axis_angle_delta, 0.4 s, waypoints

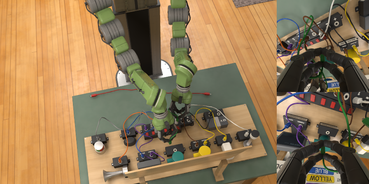R 728 -8 177, 34 11 -93, -30 95 0, 0, tips 18 -2 145, 18 7 145, -18 8 146, -18 -7 146. L 627 72 176, 34 -18 -92, 46 89 0, 0, tips 18 2 145, 18 -6 146, -18 -8 146, -18 7 146. Base. Camera 1217 -135 1496, -49 3 -87, 19 98 -8

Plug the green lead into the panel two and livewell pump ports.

right position: 0.8 2.5 -4.5; rotation: -0.14 0.43 0.89 2.8; thumb: 0.0 3.1 -2.3; index: 0.0 -4.4 -3.6; middle: 0.0 -4.6 -3.8; ring: 0.0 4.5 -3.8
left position: -2.7 -2.2 -4.7; rotation: 0.01 0.09 -1.00 12.5; thumb: 0.0 -3.0 -2.2; index: 0.0 4.4 -3.6; middle: 0.0 4.5 -3.7; ring: 0.0 -4.5 -3.7
base: 0.0 0.0 0.0
